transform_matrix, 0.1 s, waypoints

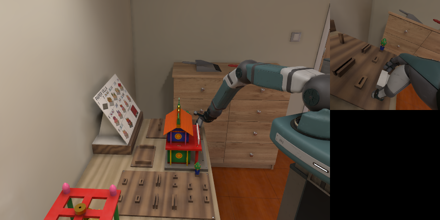R 75 -715 21, 34 -18 -92, -48 -88 -1, 73, tips 15 3 124, 21 90 126, 4 91 126. Base. Camera 687 433 745, -31 -86 -42, -94 34 -1
matrix: 0.812 -0.476 0.339 0.075 -0.441 -0.880 -0.178 -0.715 0.383 -0.006 -0.924 0.021; gripper: 0.073; thumb: 0.015 0.003 0.124; index: 0.021 0.090 0.126; middle: 0.004 0.091 0.126
base: 0.000 0.000 0.000

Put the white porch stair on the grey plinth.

matrix: 0.810 -0.480 0.338 0.075 -0.446 -0.877 -0.177 -0.715 0.381 -0.008 -0.924 0.021; gripper: 0.037; thumb: 0.016 0.021 0.125; index: 0.021 0.070 0.126; middle: 0.004 0.069 0.126
base: 0.000 0.000 0.001
